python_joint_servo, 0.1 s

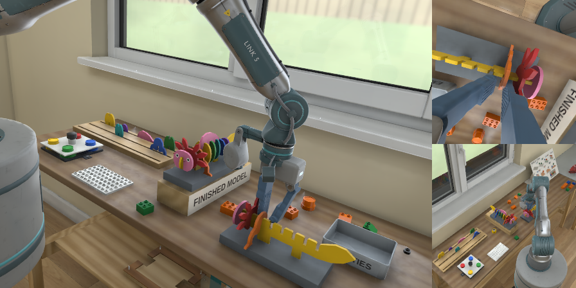R joints 41 56 84 1 41 -50, 506 -414 74, 0 2 -100, -12 99 2, 16. Torso joints 202. Base. Camera -80 -763 481, 70 62 -35, 69 -72 10
arm.servo_j([0.723, 0.970, 1.467, 0.026, 0.713, -0.865])
arm.gripper.move(0.016)
torso.move(0.202)
base.move(0.000, 0.000, 0.000)

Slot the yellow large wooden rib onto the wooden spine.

arm.servo_j([0.722, 0.962, 1.471, 0.025, 0.717, -0.865])
